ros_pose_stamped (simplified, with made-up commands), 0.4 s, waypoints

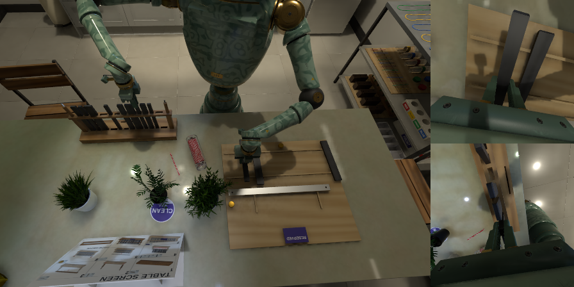R 426 -291 231, 1 1 -100, -92 -39 -2, 9. L 449 251 73, 0 1 -100, -39 92 1, 23. Base. Camera 899 243 1013, -46 -14 -88, -34 94 2
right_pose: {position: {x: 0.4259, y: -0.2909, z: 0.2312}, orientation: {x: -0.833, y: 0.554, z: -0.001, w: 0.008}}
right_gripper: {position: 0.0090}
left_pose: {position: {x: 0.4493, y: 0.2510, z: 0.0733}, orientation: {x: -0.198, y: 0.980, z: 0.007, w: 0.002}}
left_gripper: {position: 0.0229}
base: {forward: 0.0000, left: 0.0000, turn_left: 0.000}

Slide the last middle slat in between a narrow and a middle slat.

right_pose: {position: {x: 0.4257, y: -0.2909, z: 0.2164}, orientation: {x: -0.833, y: 0.554, z: -0.002, w: 0.010}}
right_gripper: {position: 0.0280}
left_pose: {position: {x: 0.4500, y: 0.2054, z: 0.1051}, orientation: {x: -0.352, y: 0.930, z: -0.101, w: -0.030}}
left_gripper: {position: 0.0000}
base: {forward: 0.0001, left: -0.0002, turn_left: 0.000}
